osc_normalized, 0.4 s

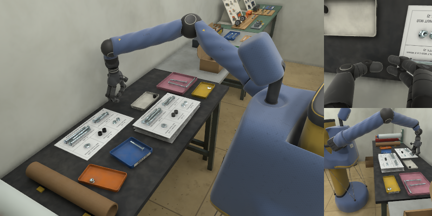R 935 -52 64, 2 -9 -100, -17 98 -10, 13, tips 0 0 152, 15 35 167, -15 35 167. Base. Camera -156 815 881, 55 -63 -55, -77 -64 -2

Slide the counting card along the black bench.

[0.000, 0.002, -0.029, 0.000, 0.000, 0.000, 0.98, 0.000, 0.113, -0.093, 0.000, 0.044, 0.027, 0.000, 0.042, 0.026, 0.000, 0.000, 0.000]
